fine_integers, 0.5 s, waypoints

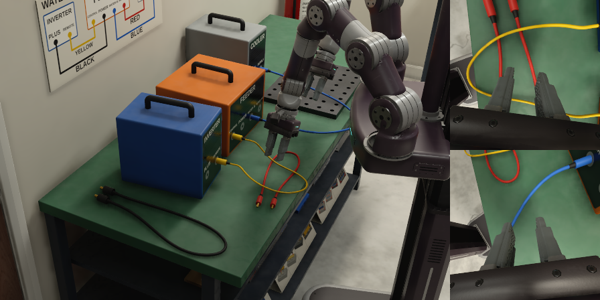R 275 -294 1020, 26 55 -79, 90 -44 -1, 32. L 365 17 970, 17 28 -94, 87 -49 0, 32. Base. Camera 283 1579 2019, 12 -82 -55, -99 -16 2
27473,-29366,101985,-22807,-14165,-7707,3240,36538,1652,96961,-25451,-14816,-4352,3241,0,0,0

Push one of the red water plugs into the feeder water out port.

23377,-21510,102679,-19062,-17864,-6349,3240,34747,9733,96433,-19335,-18097,-6209,3241,-7,4,1
